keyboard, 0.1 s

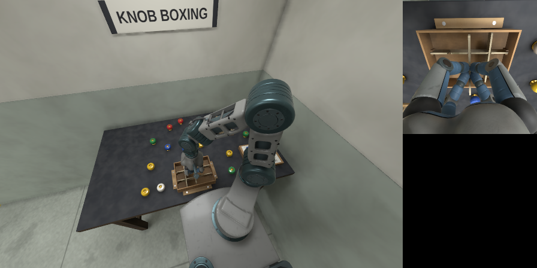R -42 661 308, 0 100 0, -85 0 52, 6, tips 0 -13 156, 12 0 157, 0 12 157, -13 0 156. Base. Camera 741, 0 77 64, 100 0 0

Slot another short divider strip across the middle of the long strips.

> f4 x6
